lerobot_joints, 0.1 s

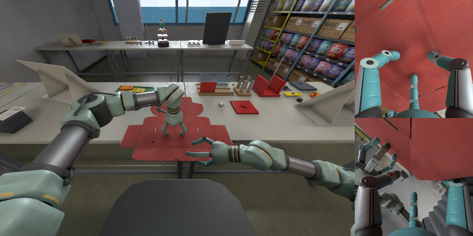R joints 45 61 -67 137 -130 34 70, 384 -71 48, 32 84 -45, -94 23 -24, 67, tips 0 -40 146, 39 23 147, -34 20 146. L joints 86 13 -90 84 -130 105 37, 536 15 17, 6 -1 -100, 100 -1 6, 67, tips 0 42 147, 37 -20 145, -35 -20 145. Torso joints 245. Base. Head 0 42. Camera 104 -2 507, 74 0 -68, 0 -100 0
{"right_j1.pos": 44.9, "right_j2.pos": 60.5, "right_j3.pos": -67.2, "right_j4.pos": 136.7, "right_j5.pos": -129.6, "right_j6.pos": 34.3, "right_j7.pos": 69.6, "right_grip.pos": 47, "right_thumb_x.pos": 0.0, "right_thumb_y.pos": -40.4, "right_thumb_z.pos": 146.3, "right_index_x.pos": 38.8, "right_index_y.pos": 23.1, "right_index_z.pos": 147.0, "right_middle_x.pos": -34.4, "right_middle_y.pos": 19.7, "right_middle_z.pos": 146.4, "left_j1.pos": 85.8, "left_j2.pos": 13.1, "left_j3.pos": -90.2, "left_j4.pos": 83.9, "left_j5.pos": -130.3, "left_j6.pos": 105.3, "left_j7.pos": 37.3, "left_grip.pos": 47, "left_thumb_x.pos": 0.0, "left_thumb_y.pos": 42.1, "left_thumb_z.pos": 146.6, "left_index_x.pos": 37.5, "left_index_y.pos": -19.9, "left_index_z.pos": 144.7, "left_middle_x.pos": -35.2, "left_middle_y.pos": -19.7, "left_middle_z.pos": 145.0, "t1.pos": 244.6, "forward.pos": 0.0, "left.pos": 0.0, "turn_left.pos": 0.0, "pan.pos": 0.0, "tilt.pos": 42.5}

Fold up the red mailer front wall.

{"right_j1.pos": 60.2, "right_j2.pos": 57.6, "right_j3.pos": -71.2, "right_j4.pos": 133.8, "right_j5.pos": -117.1, "right_j6.pos": 45.9, "right_j7.pos": 62.1, "right_grip.pos": 38, "right_thumb_x.pos": 0.0, "right_thumb_y.pos": -40.3, "right_thumb_z.pos": 146.3, "right_index_x.pos": 33.8, "right_index_y.pos": 19.0, "right_index_z.pos": 146.5, "right_middle_x.pos": -35.1, "right_middle_y.pos": 19.6, "right_middle_z.pos": 146.6, "left_j1.pos": 84.2, "left_j2.pos": 13.2, "left_j3.pos": -90.7, "left_j4.pos": 84.1, "left_j5.pos": -131.6, "left_j6.pos": 103.8, "left_j7.pos": 38.3, "left_grip.pos": 48, "left_thumb_x.pos": 0.0, "left_thumb_y.pos": 41.5, "left_thumb_z.pos": 145.8, "left_index_x.pos": 36.0, "left_index_y.pos": -21.9, "left_index_z.pos": 147.7, "left_middle_x.pos": -37.2, "left_middle_y.pos": -21.7, "left_middle_z.pos": 147.5, "t1.pos": 245.0, "forward.pos": 0.1, "left.pos": -0.1, "turn_left.pos": 0.0, "pan.pos": 0.0, "tilt.pos": 42.5}
